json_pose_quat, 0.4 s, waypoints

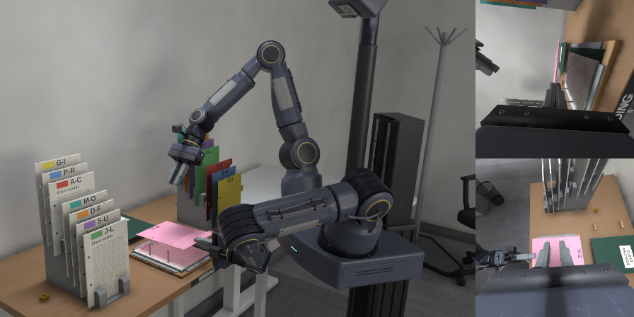R 472 -246 264, 48 38 -79, 62 -78 -1, 18. L 408 -167 83, 62 -78 -5, -3 4 -100, 0. Base. Camera 718 1175 746, -29 -92 -27, -95 29 4
{"right": {"position": [0.472, -0.246, 0.264], "rotation": [0.109, -0.894, -0.311, -0.305], "gripper": 0.018}, "left": {"position": [0.408, -0.167, 0.083], "rotation": [0.226, -0.238, 0.685, -0.651], "gripper": 0.000}, "base": [0.000, 0.000, 0.000]}

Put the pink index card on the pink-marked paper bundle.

{"right": {"position": [0.551, -0.184, 0.264], "rotation": [0.120, -0.884, -0.305, -0.333]}, "left": {"position": [0.418, -0.159, 0.082], "rotation": [0.228, -0.241, 0.684, -0.650]}}
